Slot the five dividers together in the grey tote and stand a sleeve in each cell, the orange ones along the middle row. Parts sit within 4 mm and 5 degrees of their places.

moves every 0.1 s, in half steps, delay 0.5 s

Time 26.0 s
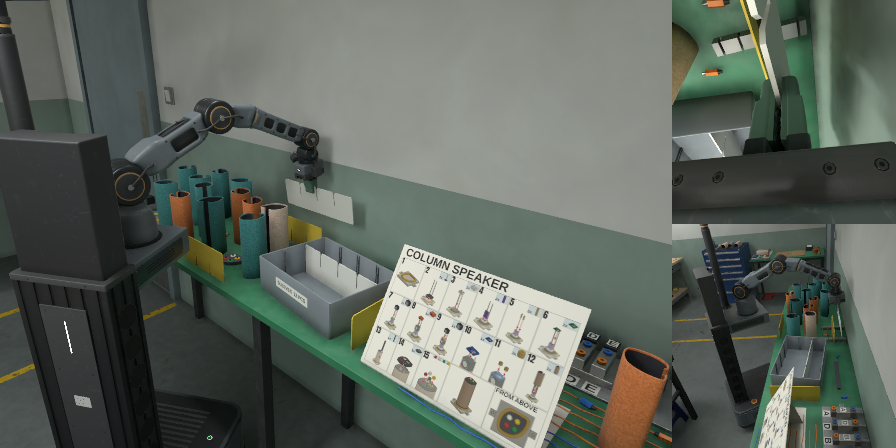C521 R482628642508599510568487572002e414553588

R512508377495506503500
R503508374495504505500
R495508374495506505500
R489508375497506503500
R485508374497504503500
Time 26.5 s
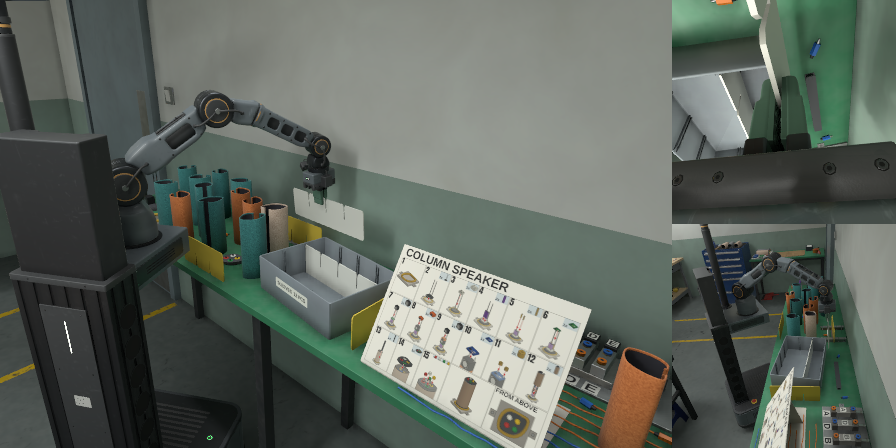C521 R491628609505600506572492569002e418547574

R481508375495504503500
R479506384497504503500
R483504412
R488504443
R494502473498500500500
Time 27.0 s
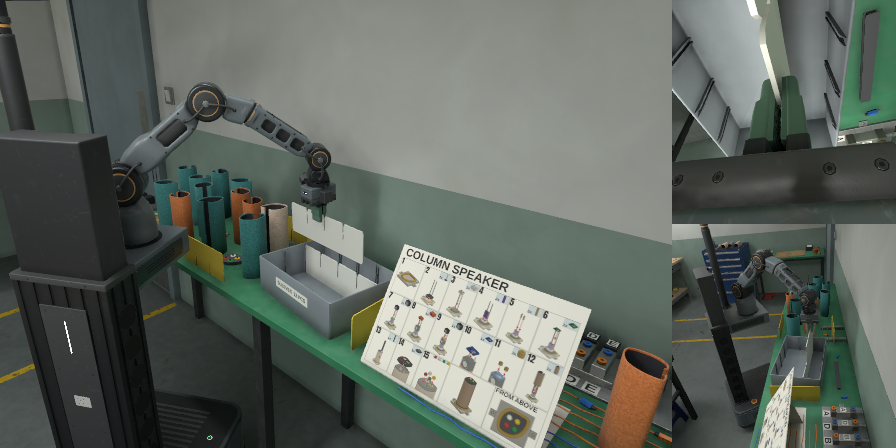C521 R491631575502600503576497565002e418540559

hold
hold
hold
hold
R500508502497500497500
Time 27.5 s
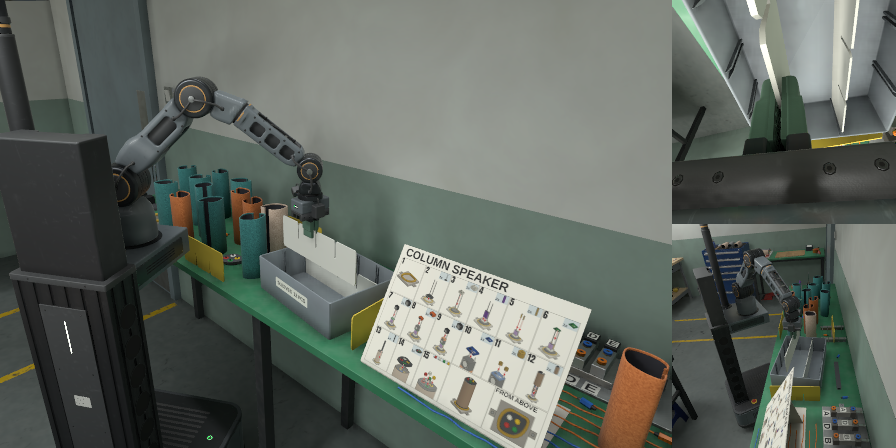C521 R487632550500600501577499564002e415536548

R500516502495500495500
R500518502495500497500
R500516500
R497514503
R495512505
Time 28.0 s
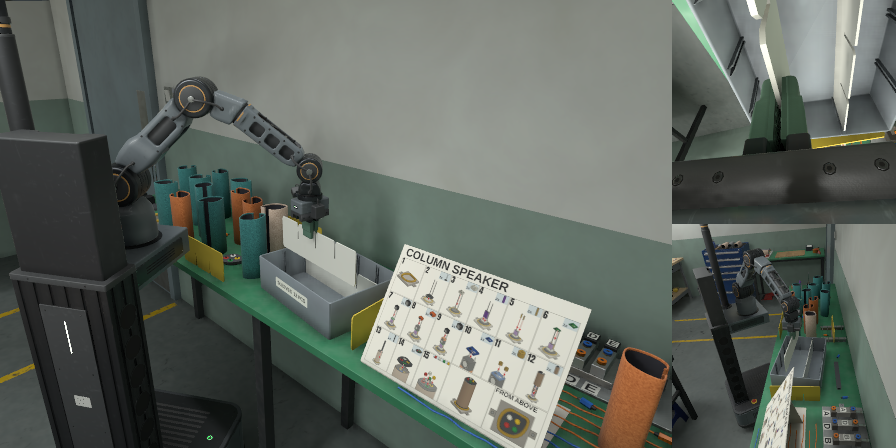C521 R487633550500600500577499564002e415536547

R497514505
R500516502
R503520497503500503500
R505528495505500505500
R503546495
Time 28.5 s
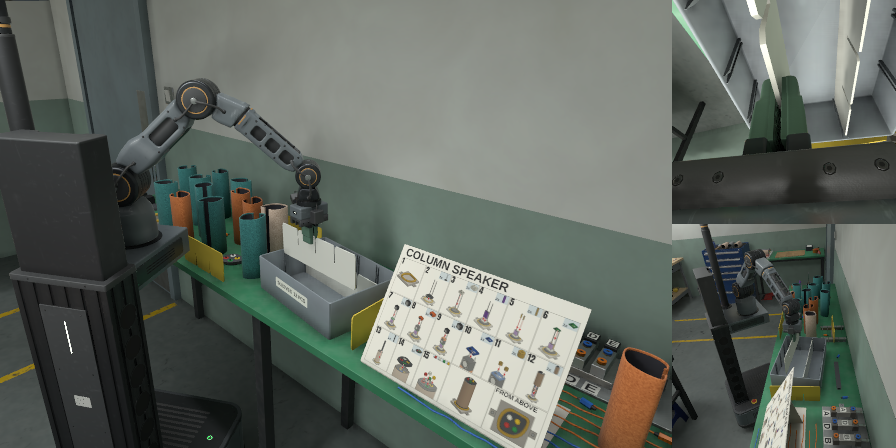C521 R486637551502600498577500564002e416537548

R502562498
R500568500
R500564500
R500550500
R500536500
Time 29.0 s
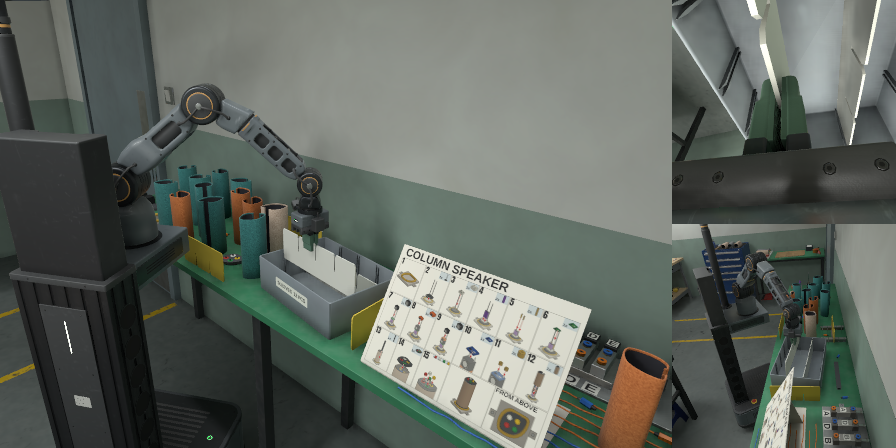C521 R487644550500600500577500564002e419540548

R500522500
R500514500500500500518
hold
R500506502
hold
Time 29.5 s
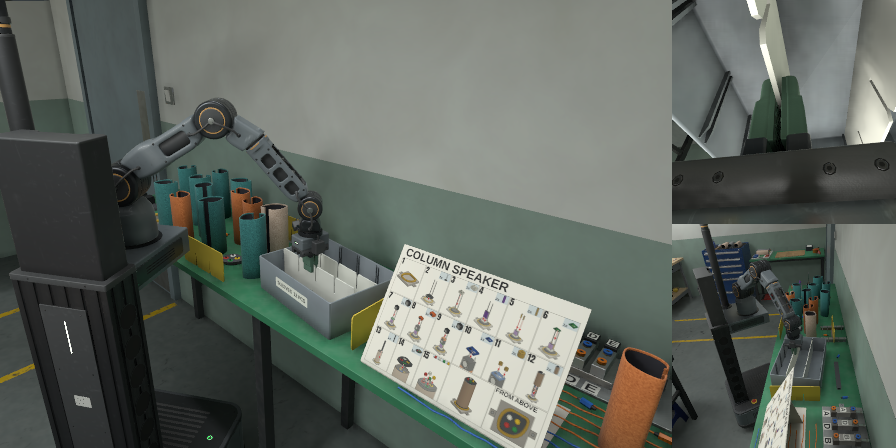C521 R486660550500600500577500564002e426549548

hold
hold
hold
hold
hold
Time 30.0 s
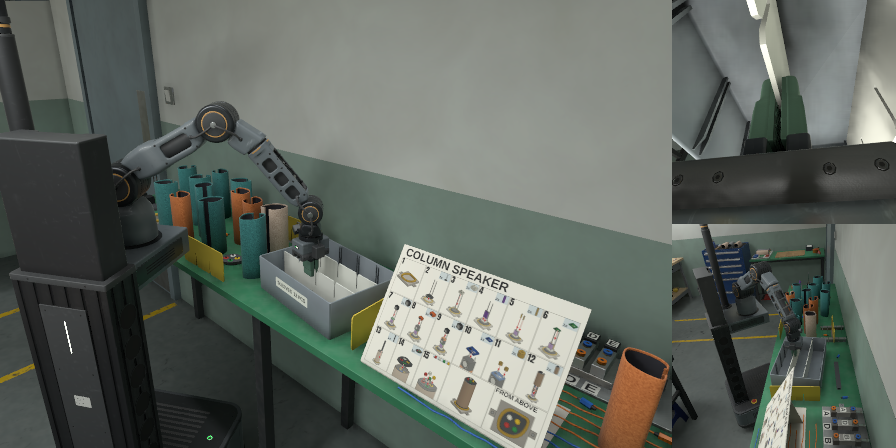C521 R487662550499600501577500564002e428551548

hold
R500478500
R500454500500500500516
R498438502
R499434513
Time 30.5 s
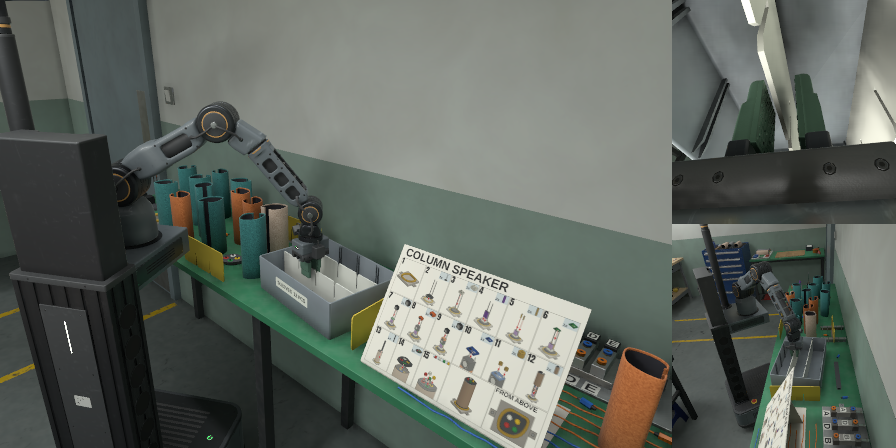C521 R487663550500600500577500564020e428551548

R496440538
R494452565
R492464592500498500500
R490470613
R487476626500496500500
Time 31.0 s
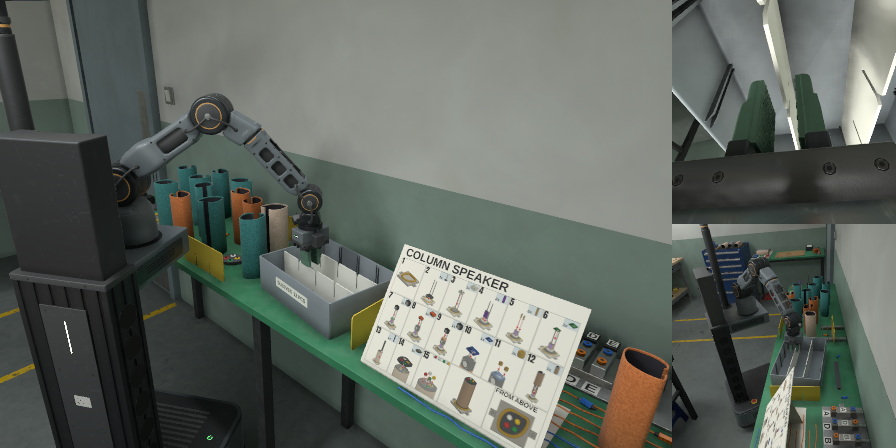C521 R487652551500600500577500564021e424546548

R485482628500494500500
R481488629502492502500
R481492627502492502500
R479496627500494500500
R477498628500494500500
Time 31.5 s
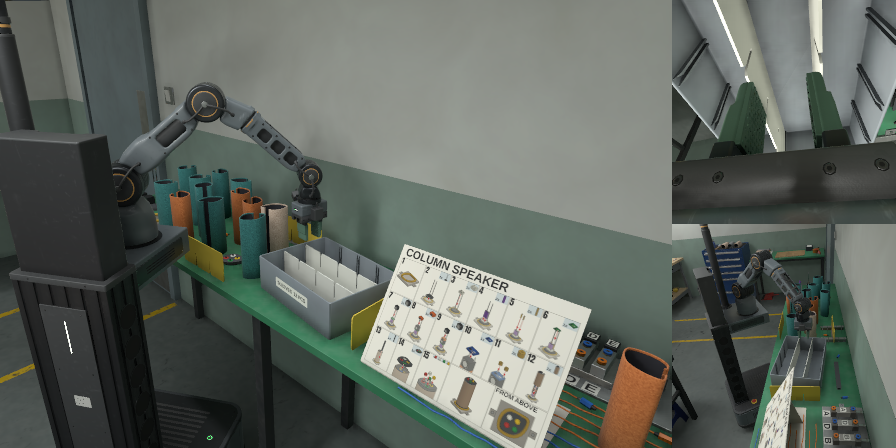C521 R484641574500600500576500565036e418540557

R473498627502494500500
R470498625502494500500
R470498623500494500500
R472500617500494500500
R477502591
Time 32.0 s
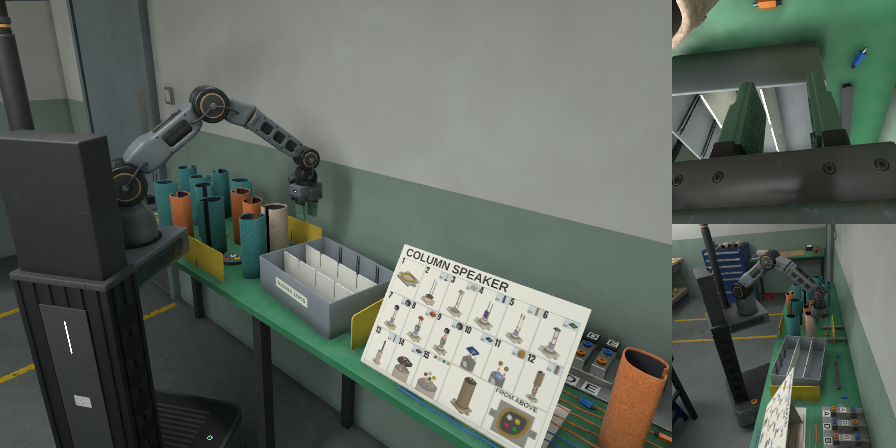C521 R479638610500600500572500569036e415543573

R484500559
R493500526
R499500506
R502500500
hold
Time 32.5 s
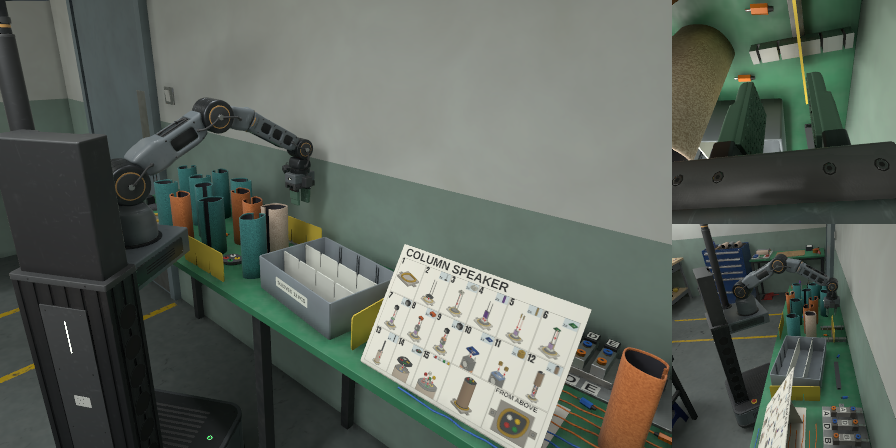C521 R471638643500600499568501573036e413553590

R500502500500500500490
R500516500
R500538500
R500568500
R500590500
R500590500
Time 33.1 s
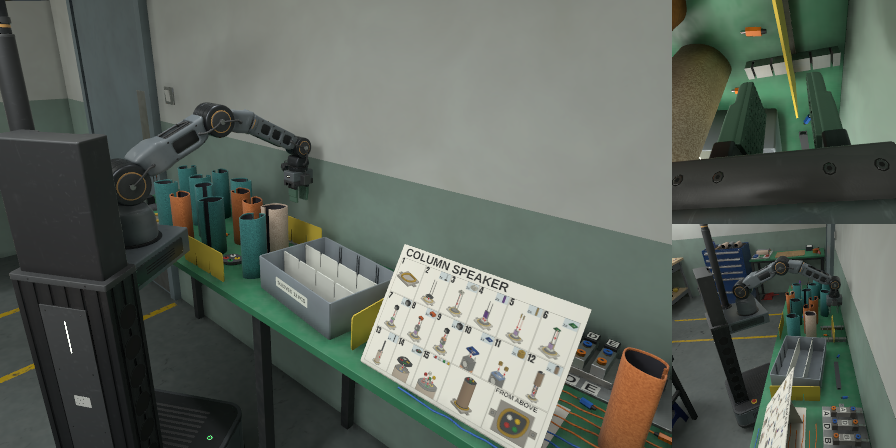C521 R469638648500600500568500573036e412557594

R500576500
R500556500
R500538500502500500474
R500520500
R500508500
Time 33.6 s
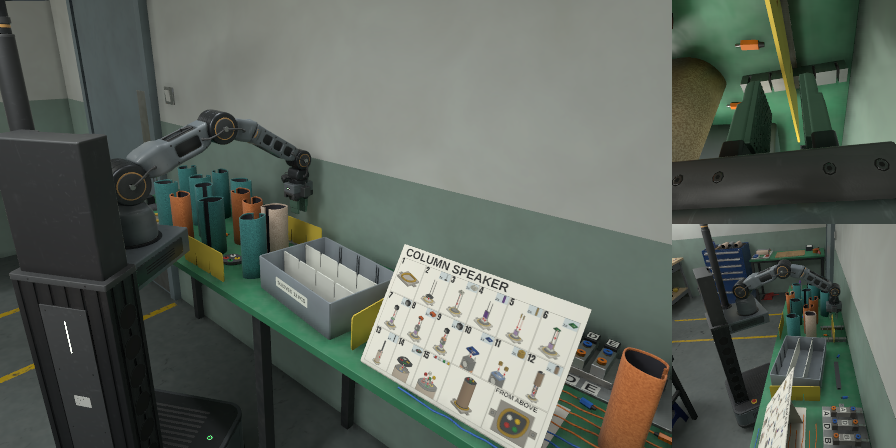C521 R469652648500600500568500573026e414564596

R500502500
hold
hold
hold
hold
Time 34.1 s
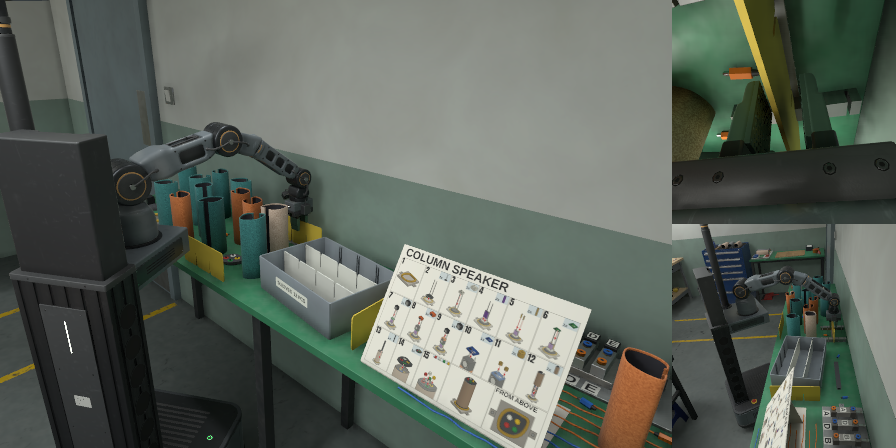C521 R469666648500600500568500573023e416572598

hold
R500484500
R500464500
R502434500
R501414496500502500500
R503414487500508500500
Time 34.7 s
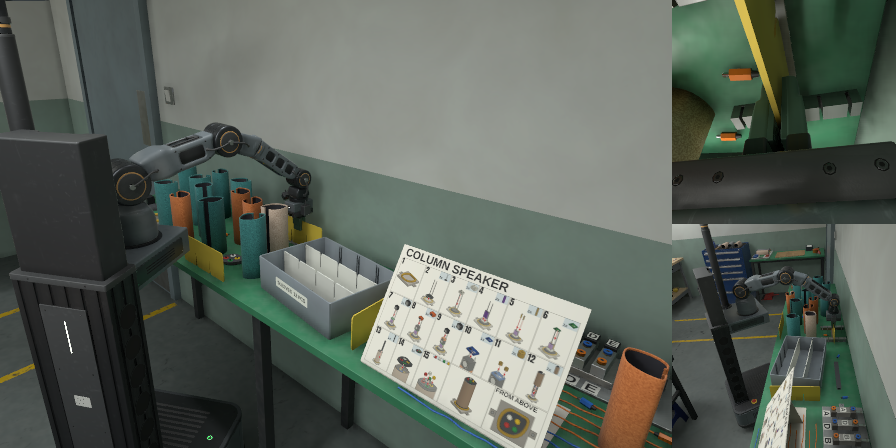C521 R469666648500600500568500573002e416573598

R509424476500514500500
R515436458498520500500
R522444442498528500500
R529460426500536500500
R534474413500542500500
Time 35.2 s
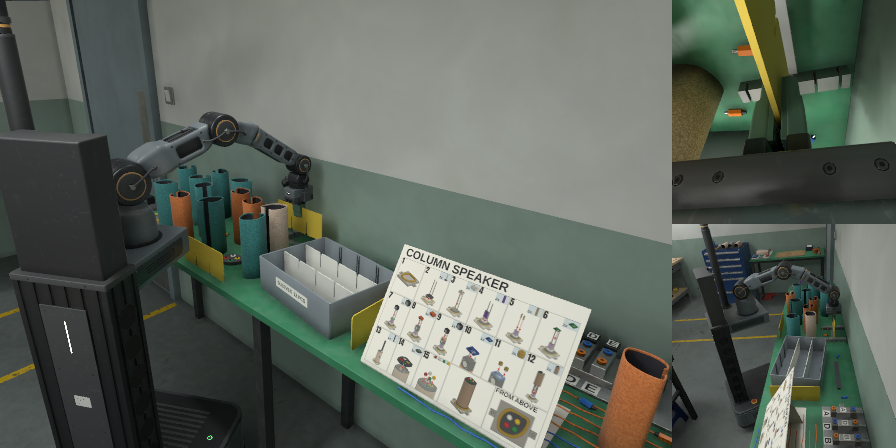C521 R469651648500600501569499572002e414564596

R539488399500548500500
R543496388500554500500
R544500384500556500500
R544500384500556500500
R543502386498554500500
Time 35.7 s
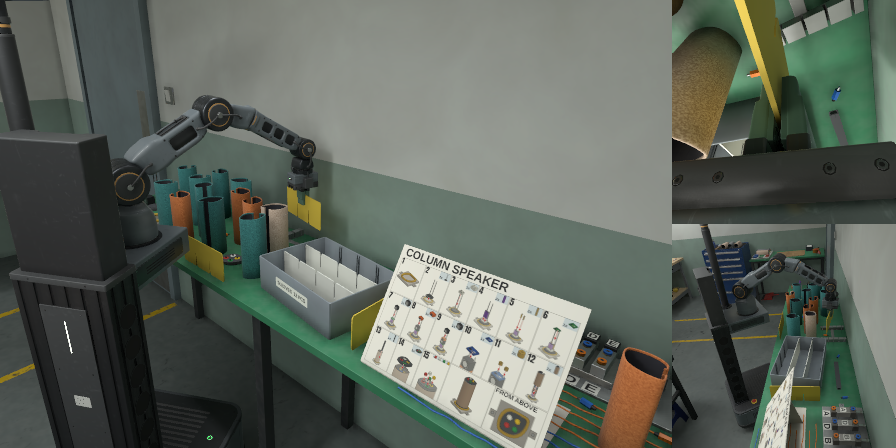C521 R475636632500600500586500552002e414551587

R544502384498554500500
R544502384500554500500
R545500386500556500500
R543500386500556500500
R542502384498554500500
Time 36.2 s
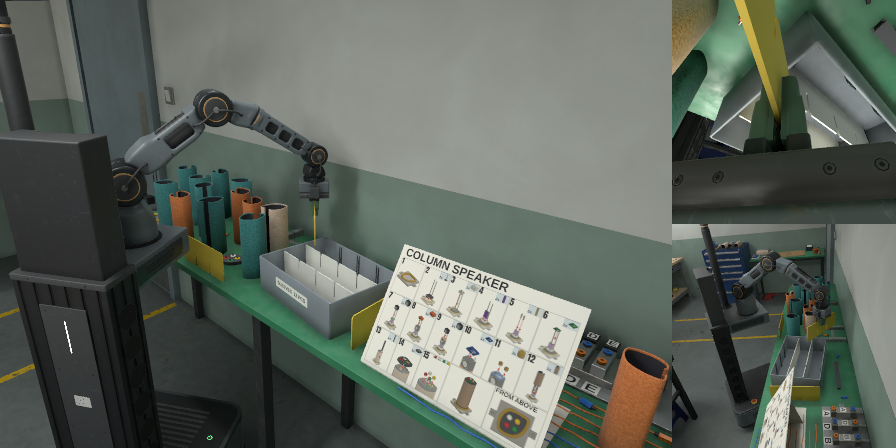C521 R487635601500600501600500502002e418545572

R542502384498552500500
R543500386500548500500
R543500388500538498500
R540502393500526498500
R530502420500512500500
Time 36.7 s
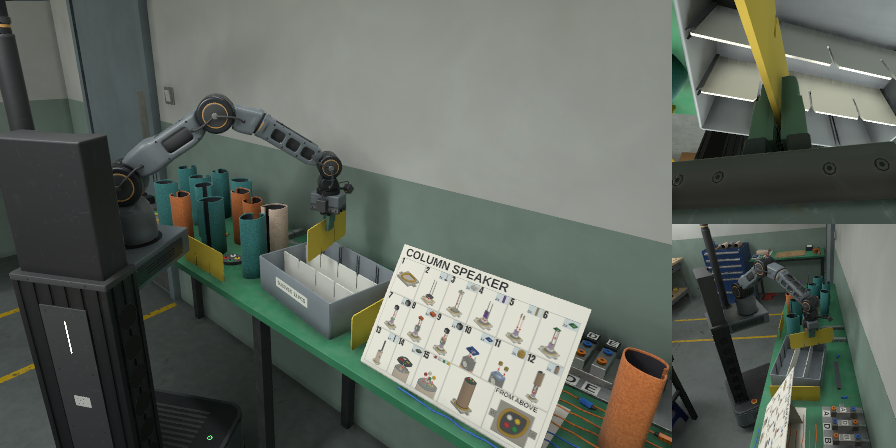C521 R500635569500600501587501451002e424547558

R519500449498504500500
R509500476
hold
hold
hold
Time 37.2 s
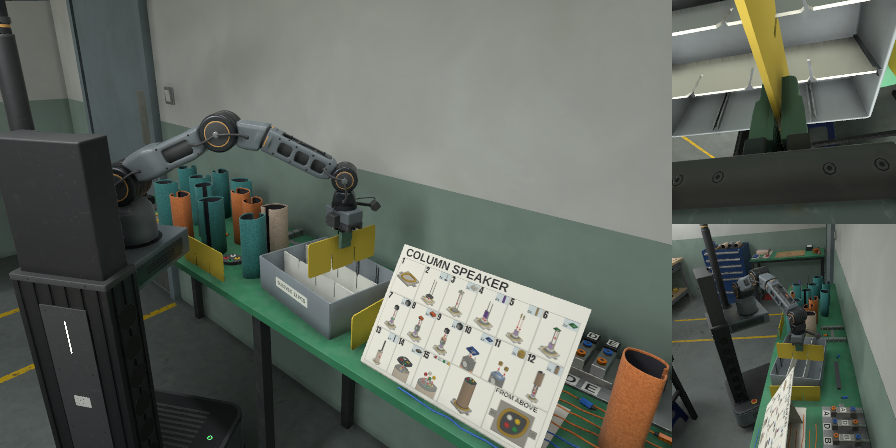C521 R511636539500600501564501423002e431557543

hold
R500506502497500503500
R500512502495500507500
R500516502
R500516502498500502500
R503514503
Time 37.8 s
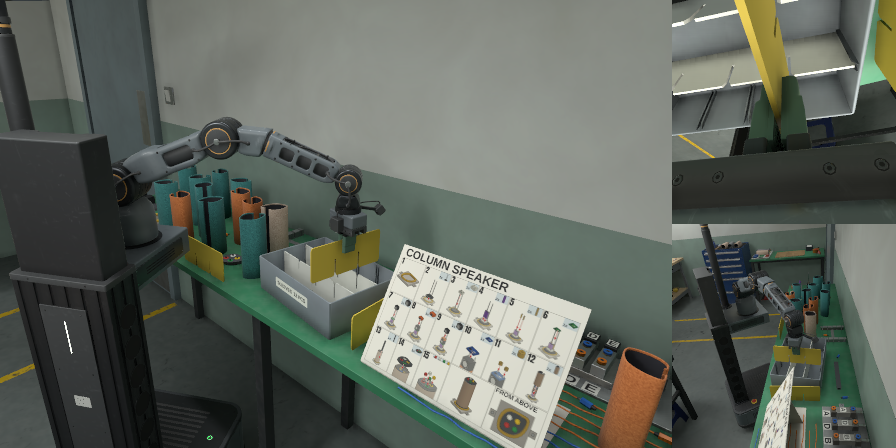C521 R513636534500600500564500423002e432560540

R505514505
R505514503
R502516502502500498500
R498522500505500493500
R497532497506500490500
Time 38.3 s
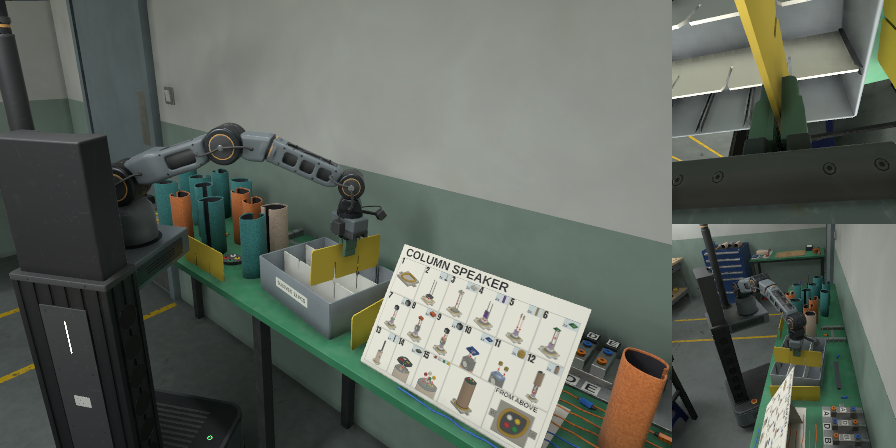C521 R513640535496600497564500423002e434564541

R498548498505500495500
R500562500
R500568500
R500564500
R500552502
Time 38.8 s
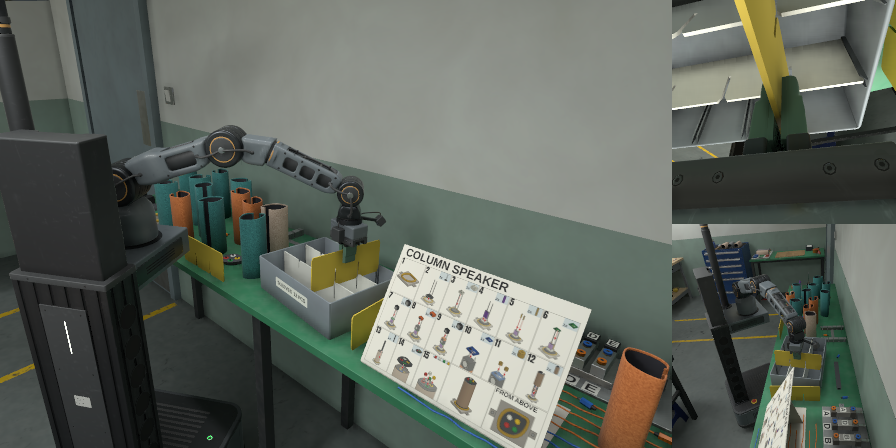C521 R513645535499600499564500423002e434566541

R500536502
R500522500
R500514500500500500518
hold
hold
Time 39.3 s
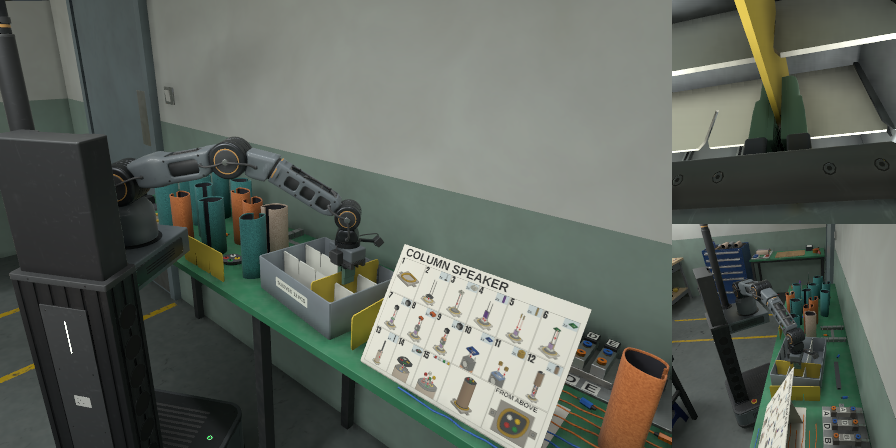C521 R513662535500600501564501423002e437573540

hold
R500500500
hold
hold
hold
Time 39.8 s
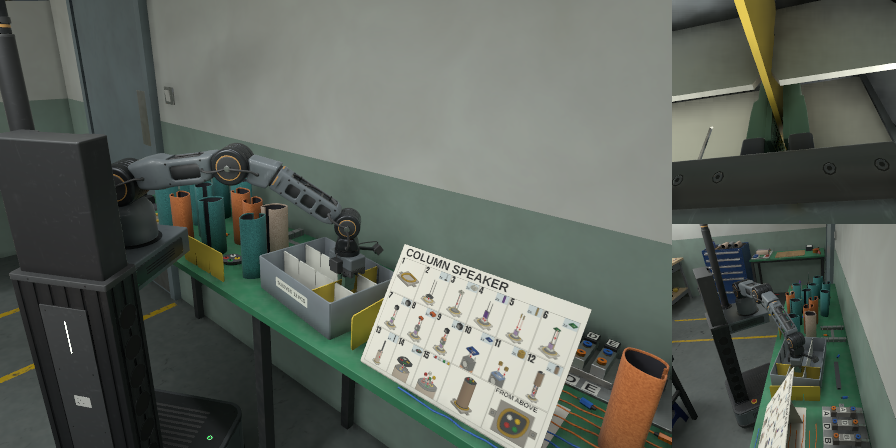C521 R513666535500600501564501423009e438577540

R500480500
R500456500500500500532
R497438497
R492430492500502500500
R480434476498508500500
R468440458498516500500
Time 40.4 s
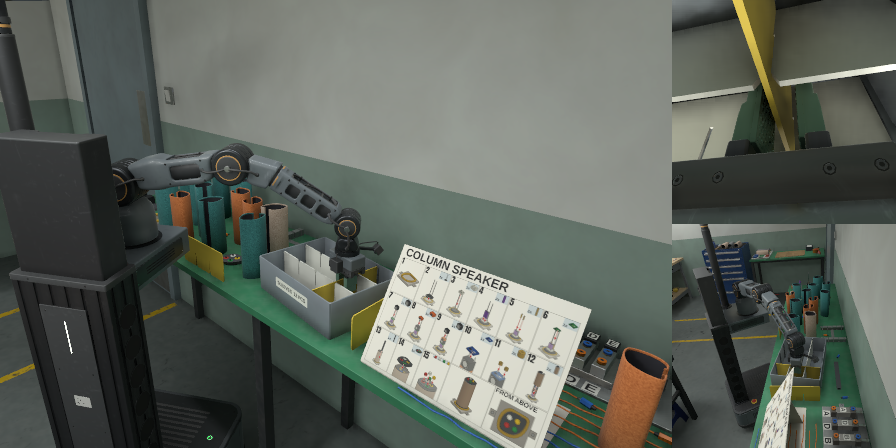C521 R513666535500600501564501423020e438577540

R452446433498526498500
R438448415496536499500
R430452405496542499500
R427458401494542499500
R427464401494542499500
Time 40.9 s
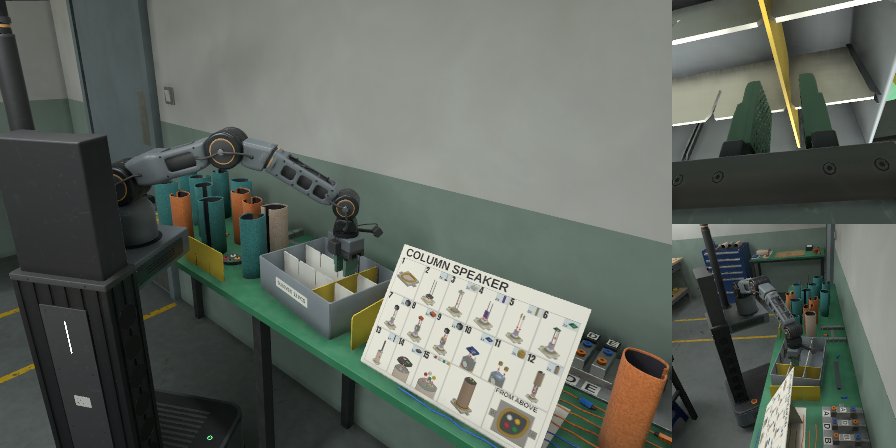C521 R511650532500600500562500421031e434565539

R427468399496542499500
R427470401498532500500
R430470407498522500500
R446476430
R465486454498502500500
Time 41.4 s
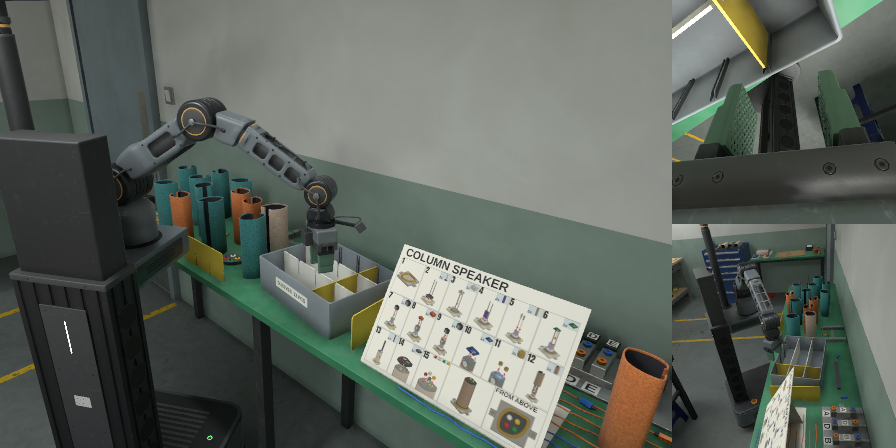C521 R494637509501600496533496406052e422546530

R485494477
hold
hold
hold
B501500503
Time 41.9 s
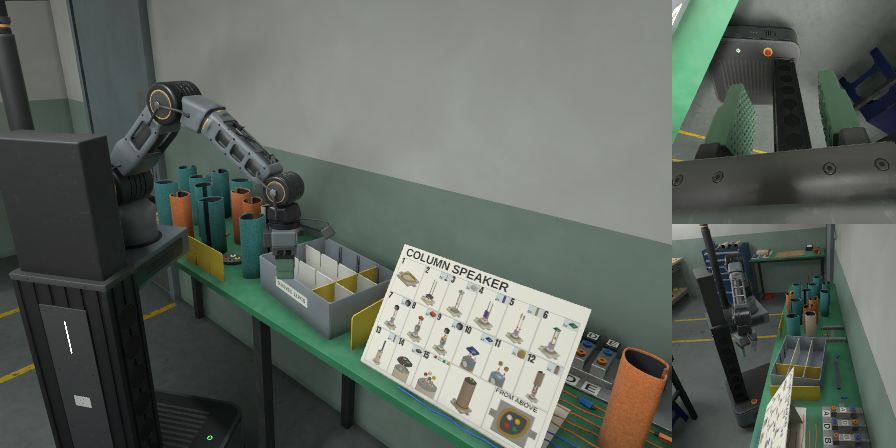C521 R476629484501600494507494400052e410536521

B502500514
B504500529
B506500544
R501500504 B508500555
B509501564
